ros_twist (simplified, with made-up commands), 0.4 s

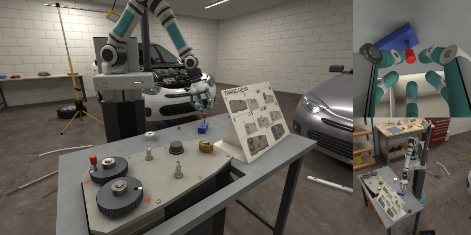R 268 485 125, 12 27 -96, 38 88 29, 42, tips 0 -29 146, 27 -9 146, 17 23 146, -17 23 146, -28 -9 146. Base. Camera 1139 197 385, -93 14 -33, 16 99 -2

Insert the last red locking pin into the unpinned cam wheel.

twist: {linear: {x: -0.001, y: 0.003, z: -0.015}, angular: {x: 0.00, y: 0.00, z: 0.00}}
gripper: {position: 0.037}
thumb: {thumb_x: 0.000, thumb_y: 0.010, thumb_z: 0.000}
index: {index_x: -0.010, index_y: 0.005, index_z: 0.000}
middle: {middle_x: -0.008, middle_y: -0.008, middle_z: 0.000}
ring: {ring_x: 0.006, ring_y: -0.007, ring_z: 0.000}
little: {little_x: 0.010, little_y: 0.002, little_z: 0.000}
cmd_vel: {linear: {x: 0.000, y: 0.000}, angular: {z: 0.000}}
